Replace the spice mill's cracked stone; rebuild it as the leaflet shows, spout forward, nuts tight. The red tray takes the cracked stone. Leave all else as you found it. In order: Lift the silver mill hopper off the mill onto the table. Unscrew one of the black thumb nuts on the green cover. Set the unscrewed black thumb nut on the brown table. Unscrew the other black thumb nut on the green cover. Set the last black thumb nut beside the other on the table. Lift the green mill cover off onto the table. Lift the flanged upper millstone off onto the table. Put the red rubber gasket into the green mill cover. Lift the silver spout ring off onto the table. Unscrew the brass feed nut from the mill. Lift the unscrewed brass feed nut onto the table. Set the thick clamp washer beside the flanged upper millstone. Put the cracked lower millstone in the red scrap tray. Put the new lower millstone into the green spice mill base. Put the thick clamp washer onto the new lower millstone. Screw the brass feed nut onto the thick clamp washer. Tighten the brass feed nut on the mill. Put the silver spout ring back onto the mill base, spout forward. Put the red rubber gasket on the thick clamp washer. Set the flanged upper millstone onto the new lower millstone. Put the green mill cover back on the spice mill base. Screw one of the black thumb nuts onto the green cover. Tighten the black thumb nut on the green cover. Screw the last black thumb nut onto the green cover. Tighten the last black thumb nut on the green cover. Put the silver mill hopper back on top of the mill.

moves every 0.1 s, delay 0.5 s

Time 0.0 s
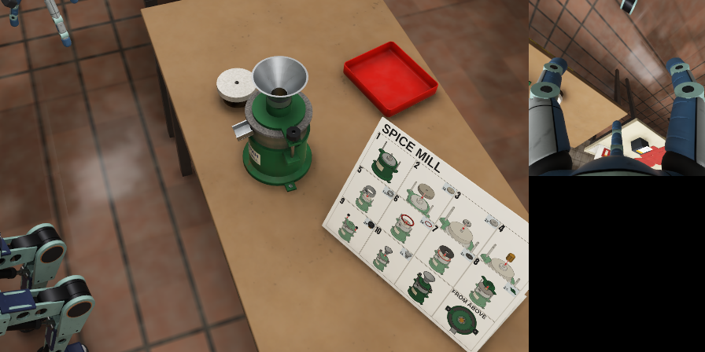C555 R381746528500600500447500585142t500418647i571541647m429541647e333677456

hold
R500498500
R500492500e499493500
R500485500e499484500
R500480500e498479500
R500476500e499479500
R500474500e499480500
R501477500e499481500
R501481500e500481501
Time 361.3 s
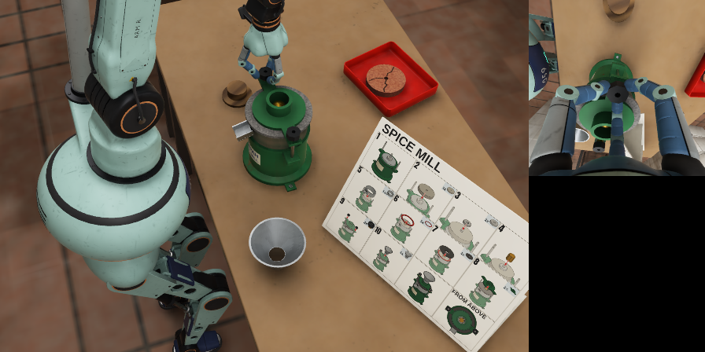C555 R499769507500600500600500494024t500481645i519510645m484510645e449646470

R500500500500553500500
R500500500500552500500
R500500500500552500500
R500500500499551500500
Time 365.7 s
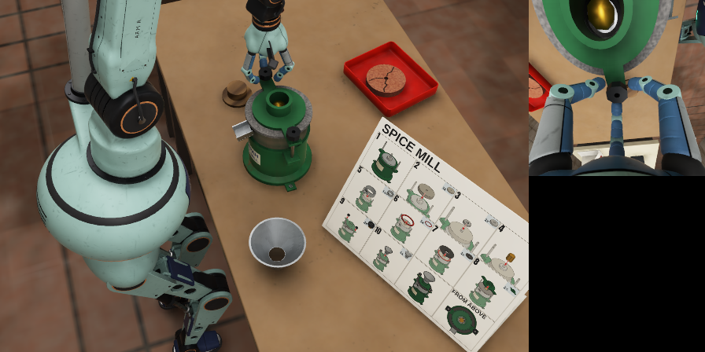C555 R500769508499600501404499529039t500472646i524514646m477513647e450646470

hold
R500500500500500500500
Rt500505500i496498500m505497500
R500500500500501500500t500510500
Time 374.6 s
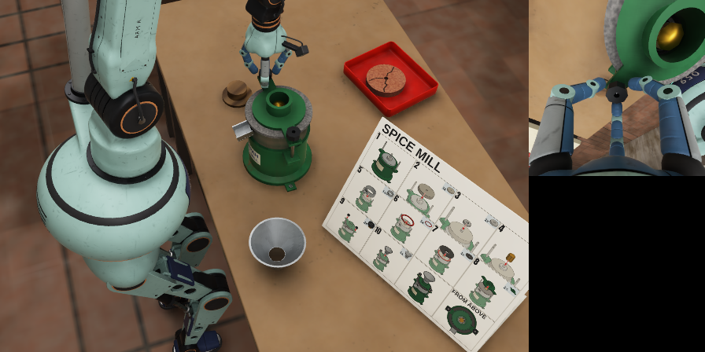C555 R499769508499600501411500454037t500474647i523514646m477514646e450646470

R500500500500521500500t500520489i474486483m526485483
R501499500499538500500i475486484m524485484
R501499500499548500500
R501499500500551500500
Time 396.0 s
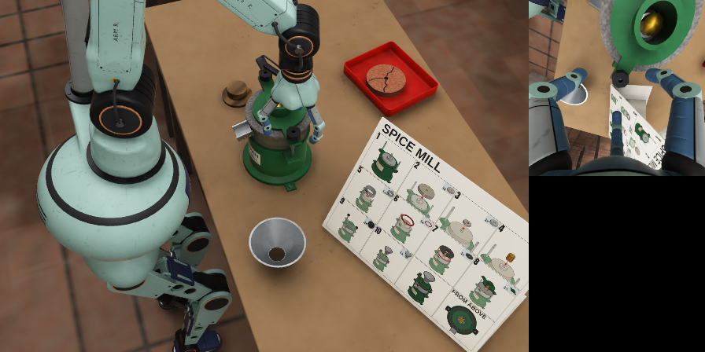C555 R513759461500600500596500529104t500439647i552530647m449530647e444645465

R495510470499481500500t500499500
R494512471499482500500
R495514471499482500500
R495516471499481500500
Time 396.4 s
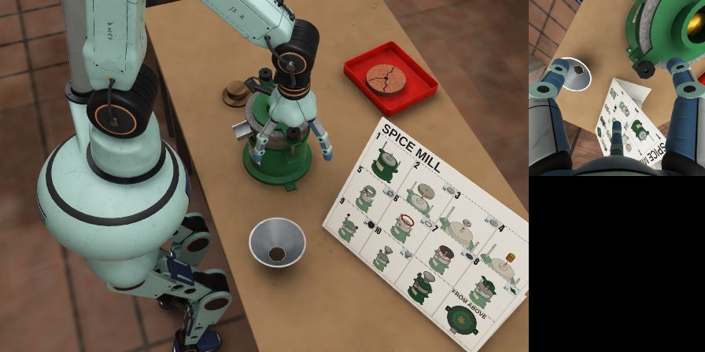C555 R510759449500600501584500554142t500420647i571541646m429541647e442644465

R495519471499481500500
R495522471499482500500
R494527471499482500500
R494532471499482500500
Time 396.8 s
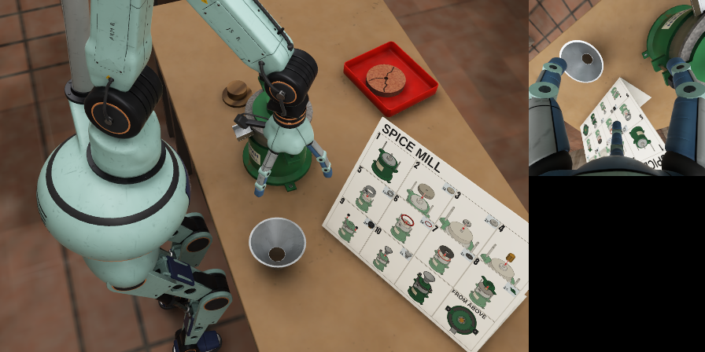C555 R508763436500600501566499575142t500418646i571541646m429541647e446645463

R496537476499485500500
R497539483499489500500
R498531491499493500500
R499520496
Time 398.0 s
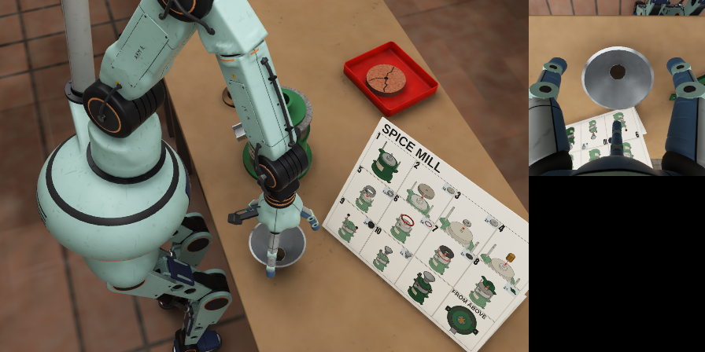C555 R503792413500600500522500598142t500418646i571541646m429541647e471655445

R500523500
R500520501
R500513500
R500506500
R500502500
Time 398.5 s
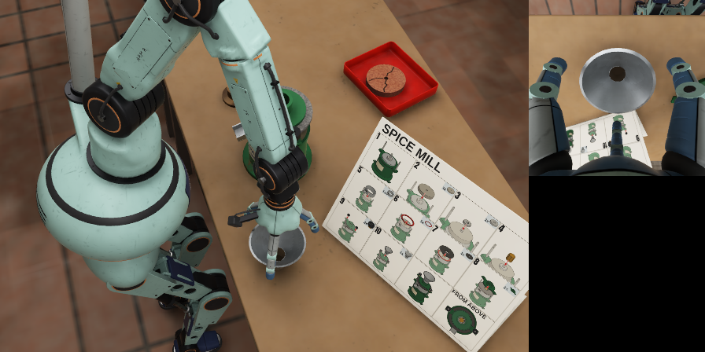C555 R503795413500600500522500598142t500418646i571541646m429541647e474657443

hold
hold
Rt500506500i494497500m505497500
Rt500513500i489494500m511494500
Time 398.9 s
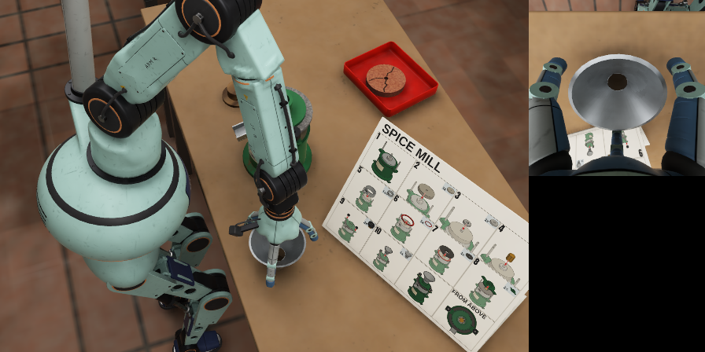C555 R503804413500600500522500598142t500418646i571541646m429541647e480661439

Rt500512500i489494500
Rt500509500i490494500m509495499
Rt500506500i490494500m509495500
Rt500505500i490494500m510494500
Rt500505500i490494500m510494500
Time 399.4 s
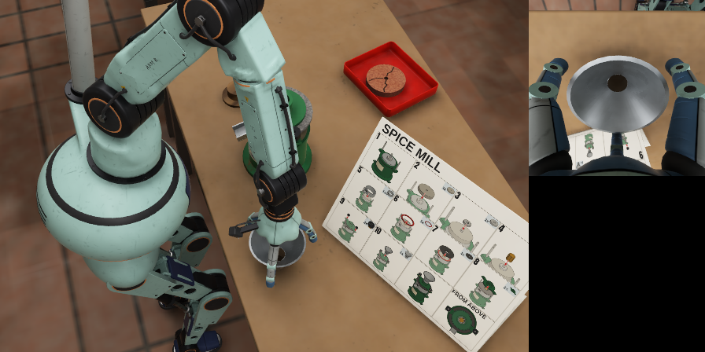C555 R503804413500600500522500598140t500422647i568539647m432539647e480662439

Rt500506500i501500500m510494500
Rt500503500i499500500m501500500
Rt500501500i491496500m505497500
Rt500506501i481489499m511493500
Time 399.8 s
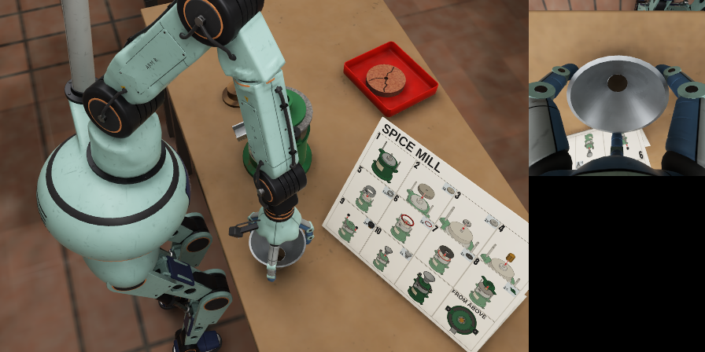C555 R503804413500600500522500598112t500434647i554531647m445532647e480662439

Rt500511501i479487499m518489499
Rt500512501i484490499m517491499
Rt500512501i486491500m516493500
Rt500511501m514493500
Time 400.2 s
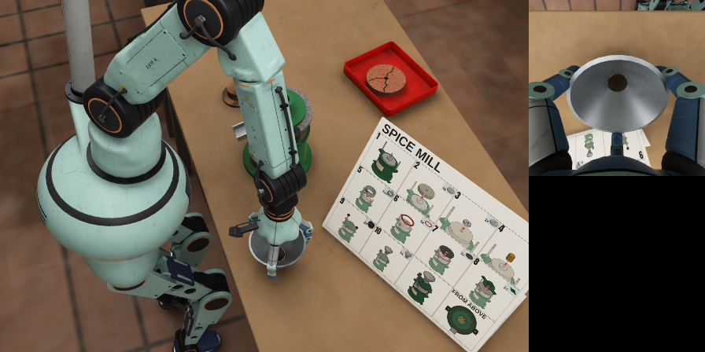C555 R504804413500600500522500598104t500438647i552530646m450529646e480662439

Ri487490500
hold
R500498500
R500489500
R500478501
R500464504
R500452506i487490500m513492500
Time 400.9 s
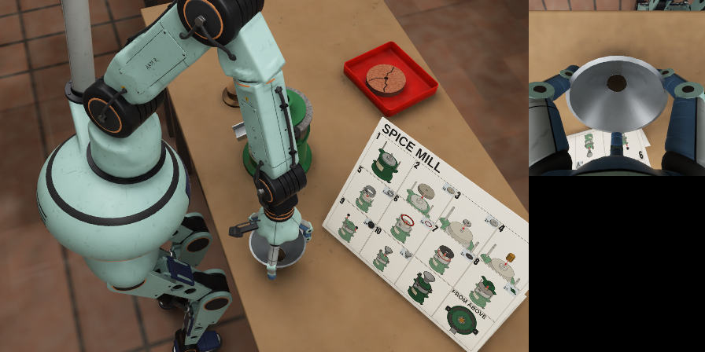C555 R504804413500600500522500598097t500437647i546527646m453526646e480662439

R500448510
R501449515
R501451521
R501453526i487489500m513491500
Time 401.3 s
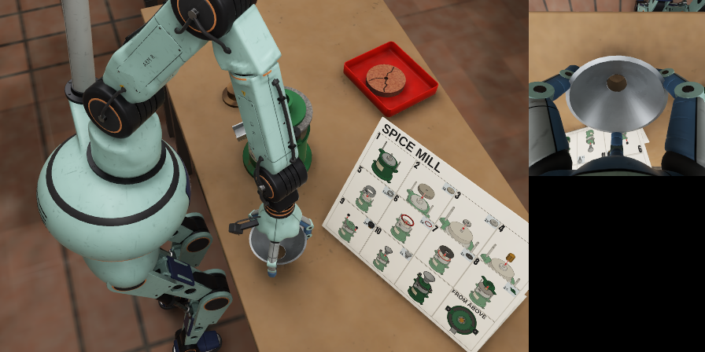C555 R504799413500600500522500598097t500437647i546526646m453526646e477659441

R501457532
R501461536
R502464541
R502468544i488488500m512491500
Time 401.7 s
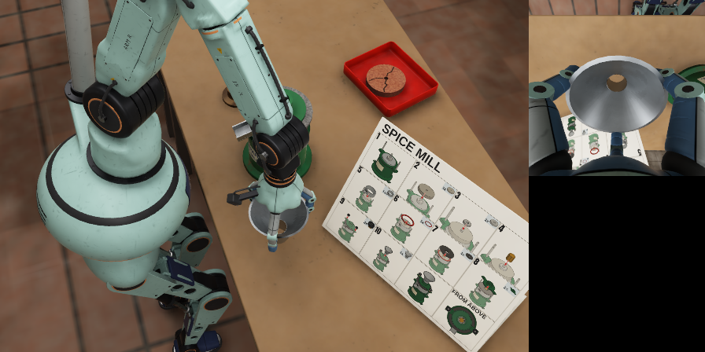C555 R504778418501600499522501598097t500437647i547526646m453526646e460649453

R502472547502499500500
R502477549
R502482551
R502486552
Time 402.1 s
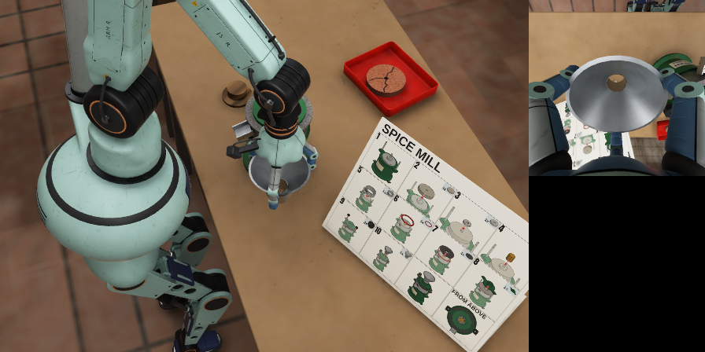C555 R504759431500600499522501598097t500437647i547526646m453526646e442644465

R502491554
R501497554i487491500m512490500
R501505550
R501512541
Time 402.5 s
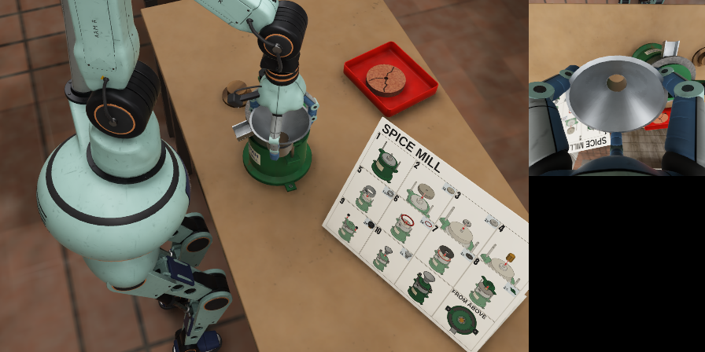C555 R505746451501600499521501598097t500437647i547524646m453526646e429644467

R501515525
R500515511
R500509504
R500503501
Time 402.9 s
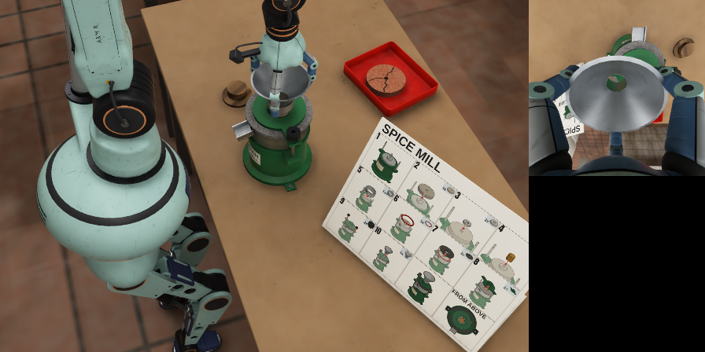C555 R506742474501600499521501598097t500437647i547524646m453526646e428643462

Rm512489500
hold
hold
R500502501
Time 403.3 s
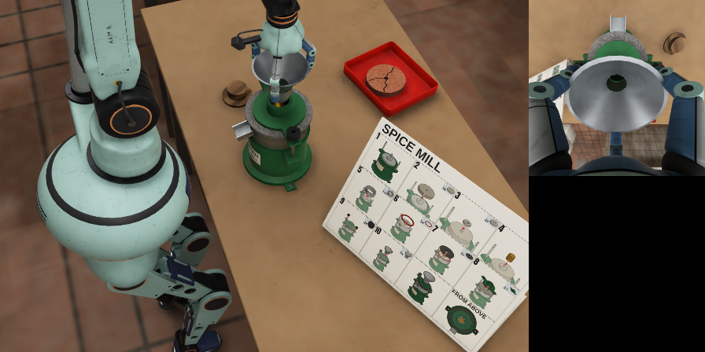C555 R506748485500600499521500598097t500437647i547524646m453525646e434643462

R500504501
R500505501
R500505500
R500505500
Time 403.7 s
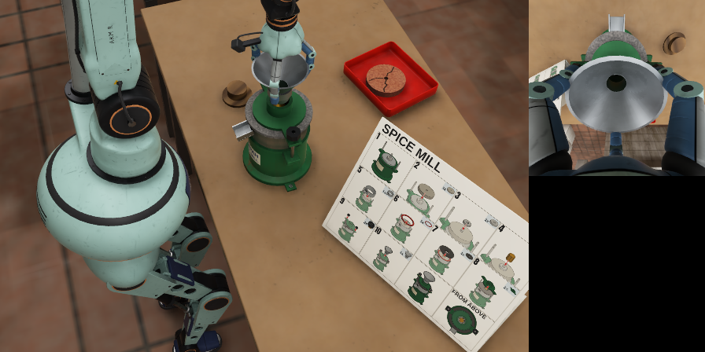C555 R506749486500600500521500598097t500437647i547524646m452525646e434644462

R499505500
R499505500
R500505500i489490500
R500505500
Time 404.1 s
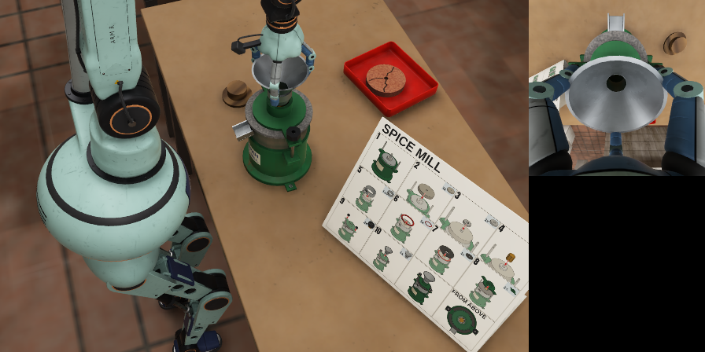C555 R506751486500600500521500598097t500437647i547524646m452525646e435644463

R500505500
R500504500
R500504500
R500499500
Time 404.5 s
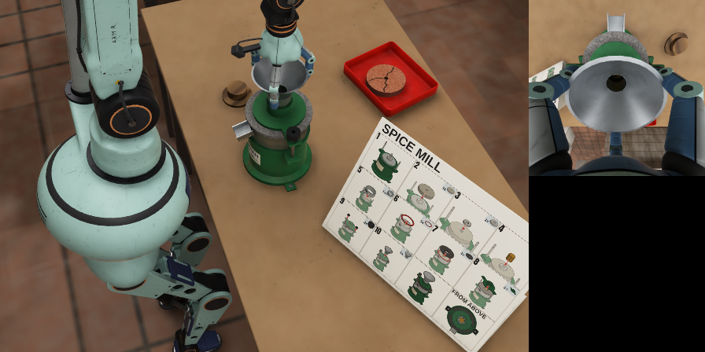C555 R506754486500600500521500598097t500437647i547524646m452525646e436644463

hold
hold
hold
hold
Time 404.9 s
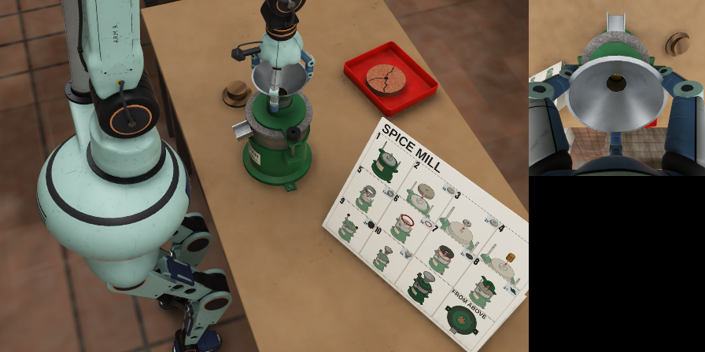C555 R506756486500600500521500598097t500436647i547523646m452524646e438644463

hold
Ri488492500m511489500
R500500500t500510501i490494500m510491501
Rt500504500i496497500m504496500
Rt500499500i501500500m500501500
Rt500498500i503501500m499501500
Rt500496500i504502500m497502500
Rt500489499i515510500m487509500
Rt500480498i527519499m475517499
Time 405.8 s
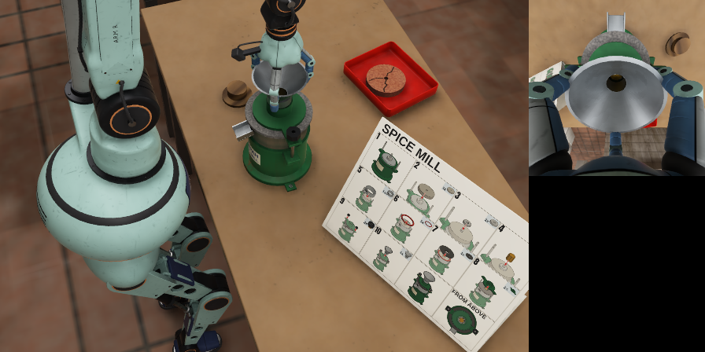C555 R506755486500600500521500598098t500436646i547523646m451524646e438644463

Rt500484498i520515499m480515499
Rt500494500i508507499m492507499
Rt500502502i498500501m501500501
Rt500503502m503498501
Rt500502501
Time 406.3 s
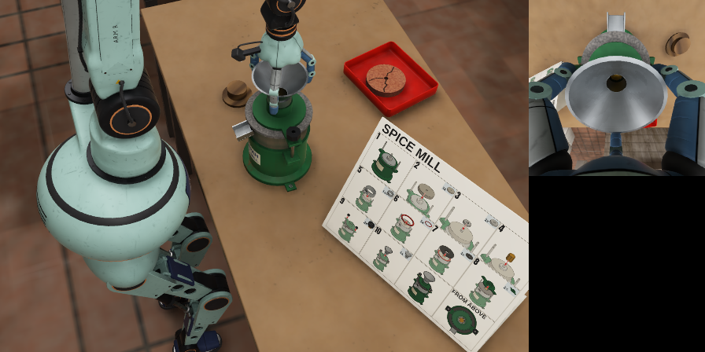C555 R506755486500600500521500598121t500426646i558530647m442531646e438644463

Ri499500500
Rt500501500
hold
hold
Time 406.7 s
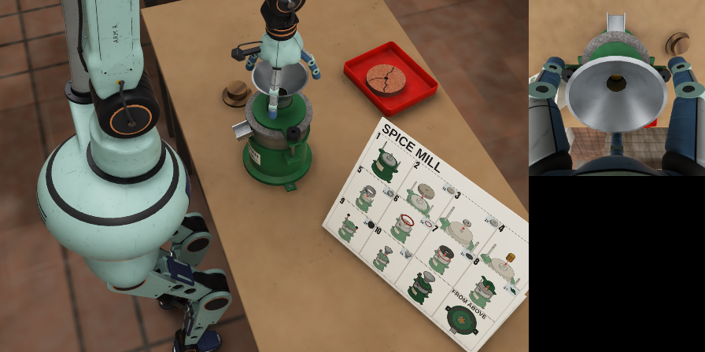C555 R506755486500600500521500598142t500416646i572541646m428542646e438644463

R500499500
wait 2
R500494500
R500487500
R500480500
R500476500
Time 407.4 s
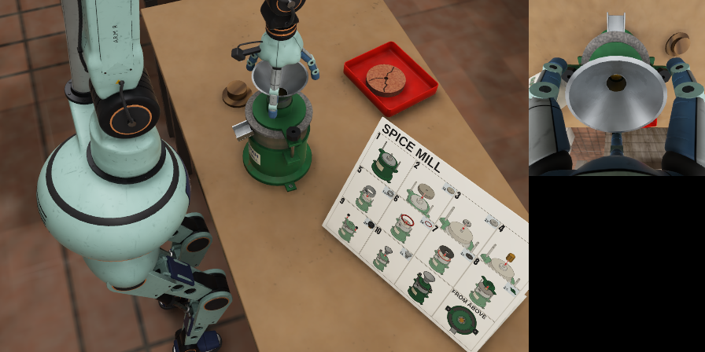C555 R506755486500600500521500598142t500418646i571541647m429541646e438644463

R500479500
R500486500
R501492500
hold
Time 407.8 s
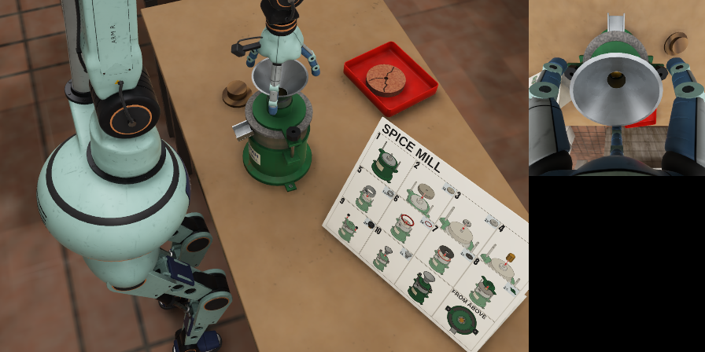C555 R506751486501600500521500598142t500418646i571541647m429541646e436644463

hold
R496492499
R492483498
R483474494
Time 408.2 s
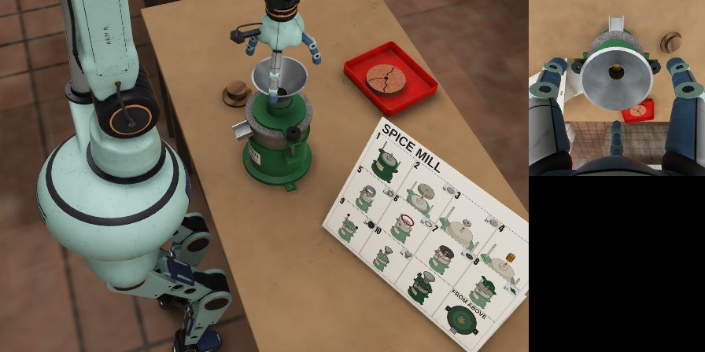C555 R506743486501600500521500598142t500418646i571541647m429541646e431643461

R475469490
R472471489
R473478490
R480489493
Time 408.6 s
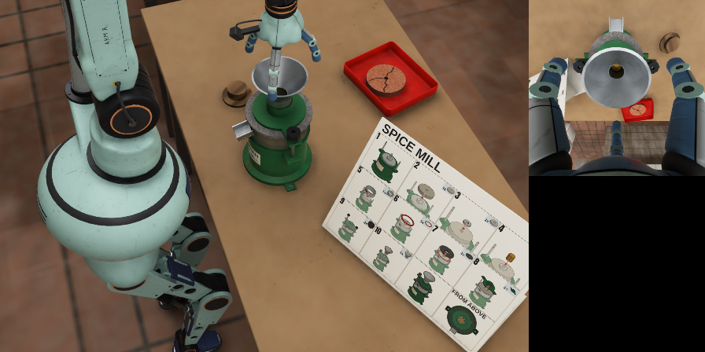C555 R505740486500600500521500598142t500418646i571541647m429541646e430643461

R488500496
R495503498
hold
R500500500
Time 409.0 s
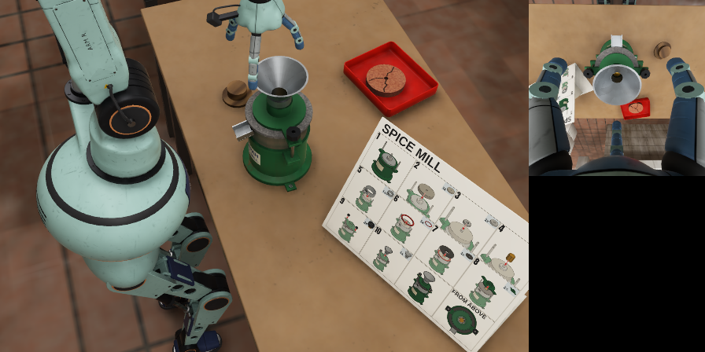C555 R494728482501600501521499598142t500418646i571541647m429541646e416644456

hold
hold
hold
hold
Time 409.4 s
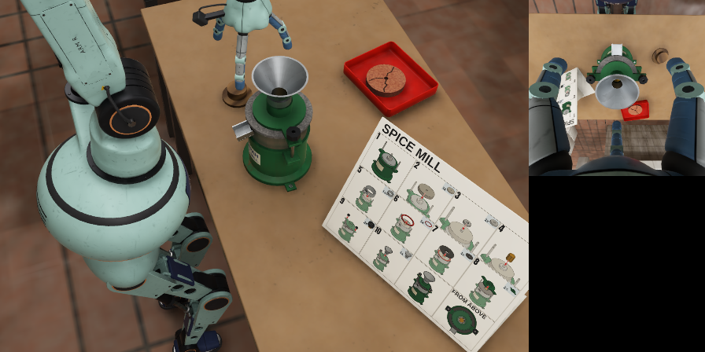C555 R490727480501600500521500598142t500418646i571541647m429541646e409646454

hold
hold
hold
hold
